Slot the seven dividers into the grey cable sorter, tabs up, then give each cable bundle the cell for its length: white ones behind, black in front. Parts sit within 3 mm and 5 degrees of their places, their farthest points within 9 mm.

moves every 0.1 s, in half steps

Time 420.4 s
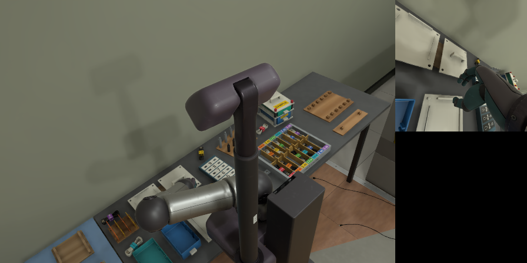C541 R449798473516599506471499596038t515520624i524573625m506573625r490540566l478539559e442689379

R372500424495458511500e532492442
R376500422495458511500e531494446
R377498420495458511500e529496454
R381498415495458511500e526496459
R383498412493458510500e524498465
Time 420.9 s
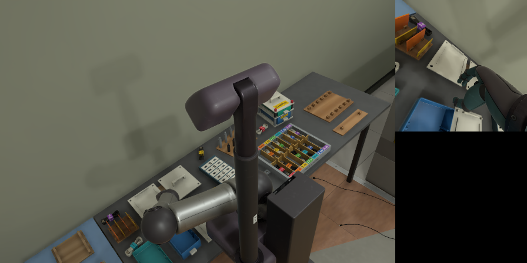C541 R423798458508600506446499584038t515520624i524573625m506573625r490540566l478539559e448687369

R384498410494458508500e520498472
R384498410492458507500e515498478
R387502412492460507500e509502486
R392510416492462507500e502510492
R410518429492466507500
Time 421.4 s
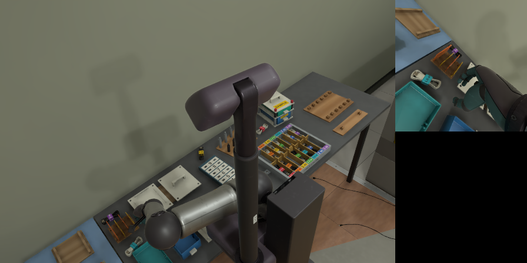C541 R400798440502600502425500566038t515520624i524573625m506573625r490540566l478539559e451687365

R440526451496476505500
R467526473
R486518487499494502500
hold
hold
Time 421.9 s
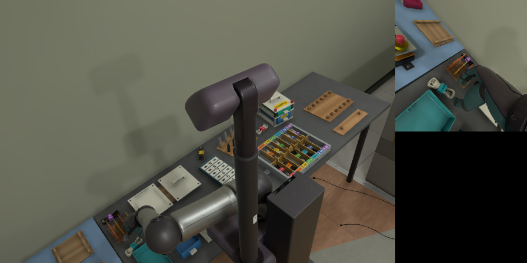C541 R392803434500600500418500557038t515520624i524573625m506573625r490540566l478539559e450692365

R502500501
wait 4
R504498502
hold
hold
R504498502
hold
hold
hold
